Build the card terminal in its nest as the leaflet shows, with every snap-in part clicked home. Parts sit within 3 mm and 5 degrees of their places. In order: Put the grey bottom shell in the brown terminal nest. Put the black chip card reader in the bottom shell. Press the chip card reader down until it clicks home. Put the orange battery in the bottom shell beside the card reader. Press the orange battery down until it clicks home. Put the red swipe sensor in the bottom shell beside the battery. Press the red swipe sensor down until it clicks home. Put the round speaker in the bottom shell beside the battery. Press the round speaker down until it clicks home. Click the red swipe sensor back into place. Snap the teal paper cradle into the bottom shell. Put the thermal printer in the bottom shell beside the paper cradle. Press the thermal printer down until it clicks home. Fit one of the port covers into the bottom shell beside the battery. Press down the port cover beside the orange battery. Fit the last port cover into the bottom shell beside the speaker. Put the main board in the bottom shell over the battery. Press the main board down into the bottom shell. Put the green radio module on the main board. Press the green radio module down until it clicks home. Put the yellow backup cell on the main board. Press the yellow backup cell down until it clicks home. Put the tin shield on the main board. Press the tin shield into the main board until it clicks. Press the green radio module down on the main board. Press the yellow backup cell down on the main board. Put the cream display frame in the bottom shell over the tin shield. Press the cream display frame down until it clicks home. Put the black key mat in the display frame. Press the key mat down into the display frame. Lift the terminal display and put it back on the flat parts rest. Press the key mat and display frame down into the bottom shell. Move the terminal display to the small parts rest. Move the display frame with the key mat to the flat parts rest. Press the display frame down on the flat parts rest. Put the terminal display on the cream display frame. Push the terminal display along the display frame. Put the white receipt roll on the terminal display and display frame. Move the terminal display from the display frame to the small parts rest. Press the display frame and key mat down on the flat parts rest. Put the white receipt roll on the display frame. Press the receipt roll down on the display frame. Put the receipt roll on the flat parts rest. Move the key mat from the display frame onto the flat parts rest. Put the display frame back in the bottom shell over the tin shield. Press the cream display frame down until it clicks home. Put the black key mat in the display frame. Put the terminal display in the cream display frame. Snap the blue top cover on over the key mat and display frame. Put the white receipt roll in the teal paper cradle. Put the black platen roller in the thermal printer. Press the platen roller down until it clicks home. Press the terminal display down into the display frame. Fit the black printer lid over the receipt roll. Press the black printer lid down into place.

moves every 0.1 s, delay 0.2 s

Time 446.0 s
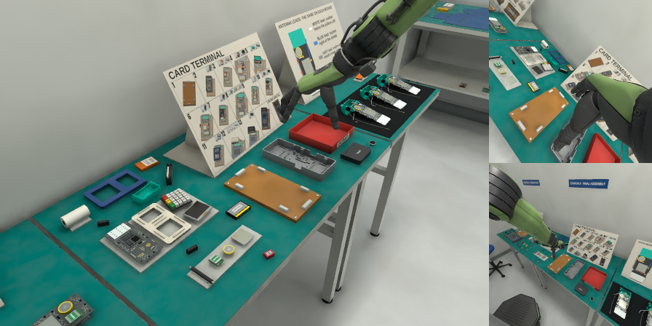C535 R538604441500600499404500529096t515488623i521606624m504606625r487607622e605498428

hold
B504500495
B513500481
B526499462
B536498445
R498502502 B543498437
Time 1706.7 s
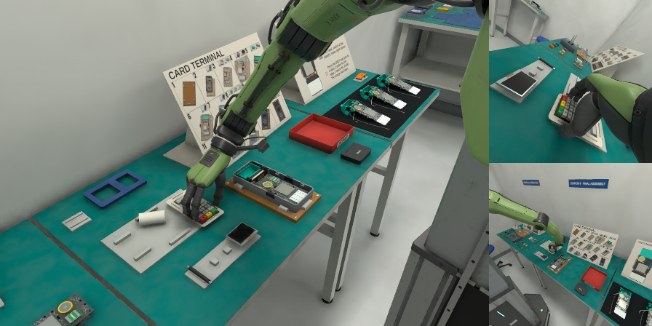C535 R480650419488598485438481424059t515510624i524584626m506585625r489543556e527547424

hold
Rt502526496
Rt502524497m499488499
Rt502523497i499488499m500489499
Rt502522497i499489499
Rt501517499i499491500m500492499
Rt500507500i500497500m500497500
Rt500499500i500501500m500501500
Rt500498500i500502500m500502500
Rt500497500i500503500m500503500
Rt500497500i500504500m499504500
Rt500492500i500506500m500506500r500498504
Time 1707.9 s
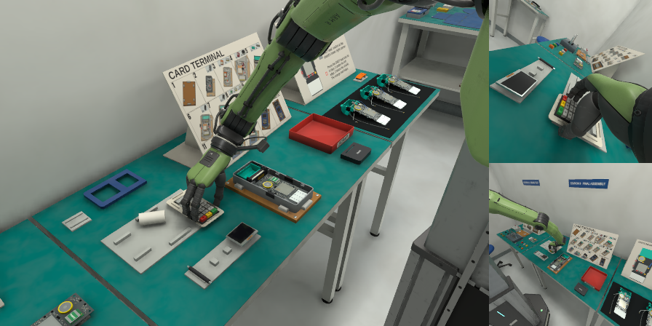C535 R480650419488598485438481424063t515508624i524586626m507587626r489543556e527547424

Rt500492500i500503500m500503500r501497506
Rt500492500r501498507
Rr500500506
Rr500500504
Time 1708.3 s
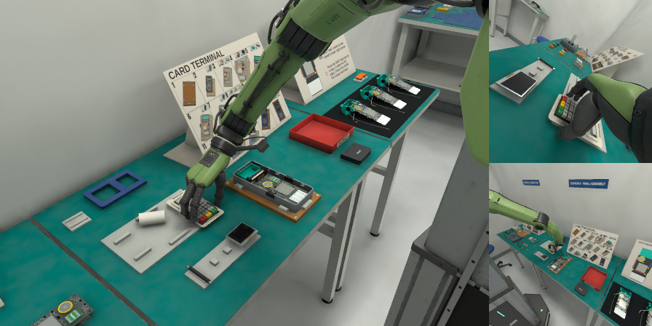C535 R480650419488598485438481424073t515504624i524592626m506592626r490541559e527547424

hold
hold
R501499500
R501492500t501496499e501493499
R500483500t501498499e501484499
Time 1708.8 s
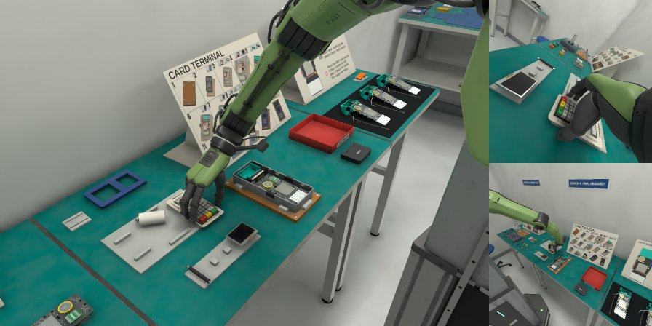C535 R480650419488598485438481424075t515502625i524592626m506592626r490540566e527547424

R500476499t500503500e500478500
R501476499e500477500
R501480499e501481500
R501489500t500502500
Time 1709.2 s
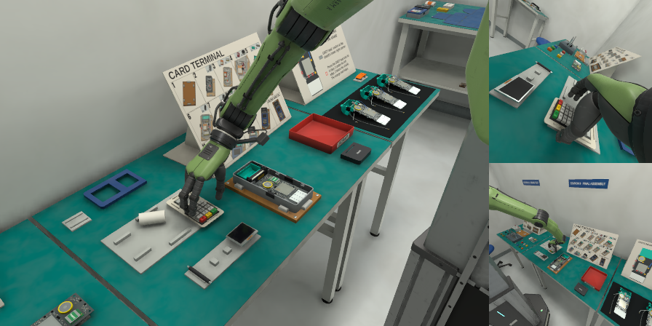C535 R480644419488598485438481424077t515499624i524592626m506592626r490540566e527541424

Rt500501500
hold
hold
hold
